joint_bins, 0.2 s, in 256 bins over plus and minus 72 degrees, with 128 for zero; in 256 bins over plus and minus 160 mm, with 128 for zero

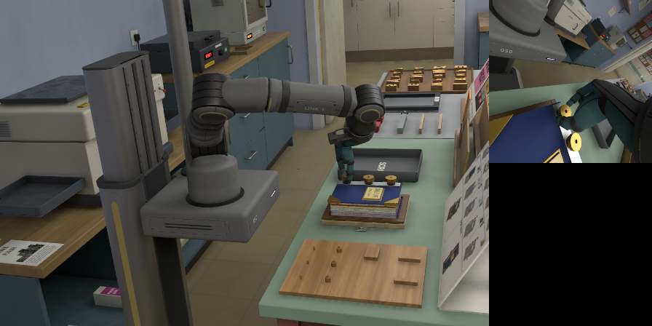R joints -112 -55 -98 99 -20 85 -103, 397 -5 76, 0 -1 -100, -53 85 -1, 14, tips 13 21 104, 13 58 105, 5 38 53. Torso joints 504. Base. Camera 635 -1274 588, -34 88 -34, 94 32 -10

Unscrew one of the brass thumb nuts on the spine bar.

147 140 133 145 139 101 150 53 127 126 128 128 129 128 128 128 128 128 128 128 128
